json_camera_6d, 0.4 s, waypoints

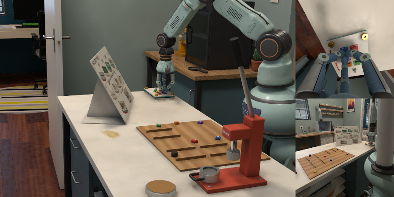R 88 -50 2259, -2 96 27, -90 -13 41, 5, tips 0 -10 147, 9 5 147, -9 5 147. Base. Camera 590, 2 -96 -26
{"arm": {"position": [0.088, -0.050, 2.259], "rotation": [-0.430, 0.233, -0.872, -0.902, -0.128, 0.411], "gripper": 0.005, "thumb": [0.000, -0.010, 0.147], "index": [0.009, 0.005, 0.147], "middle": [-0.009, 0.005, 0.147]}, "base": [0.000, 0.000, 0.000]}

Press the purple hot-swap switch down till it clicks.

{"arm": {"position": [0.079, -0.048, 2.286], "rotation": [-0.431, 0.233, -0.872, -0.902, -0.129, 0.411], "gripper": 0.004, "thumb": [0.000, -0.010, 0.147], "index": [0.008, 0.005, 0.147], "middle": [-0.009, 0.005, 0.147]}, "base": [0.000, 0.000, 0.000]}
